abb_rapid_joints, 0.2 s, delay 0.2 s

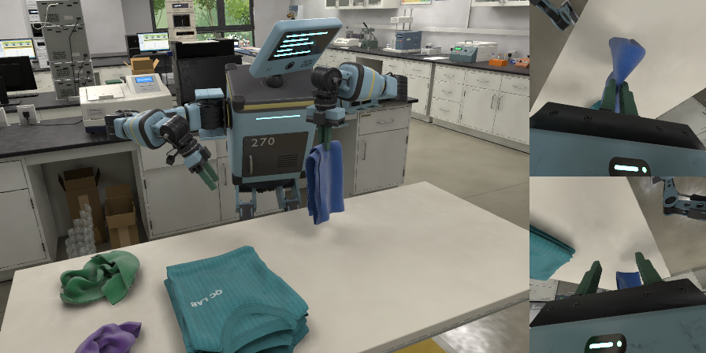R joints 116 80 -82 125 111 -70 -35, 407 -272 998, 10 50 -86, -98 20 0, 60. L joints 135 23 -84 92 109 -103 23, 478 78 1113, 0 0 -100, 76 65 0, 8. Torso joints 407. Base. Camera 1673 -333 1516, -91 17 -37, 19 98 -3
T_ROB_R: MoveAbsJ [115.6,79.7,-81.7,125.1,111.5,-70.3,-35.0], vmax, fine, tool0;
T_ROB_R: g_MoveTo 60.3;
T_ROB_L: MoveAbsJ [135.5,22.7,-83.7,92.4,108.6,-102.6,22.9], vmax, fine, tool0;
T_ROB_L: g_MoveTo 8.5;
Set_torso [407.4];
Set_base [0.0,0.0,0.0];

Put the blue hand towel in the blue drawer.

T_ROB_R: MoveAbsJ [115.6,79.7,-81.7,125.1,111.5,-70.3,-35.1], vmax, fine, tool0;
T_ROB_L: MoveAbsJ [135.5,22.7,-83.7,92.4,108.6,-102.6,22.8], vmax, fine, tool0;
T_ROB_L: g_MoveTo 5.9;
Set_base [-15.6,-63.5,-6.7];
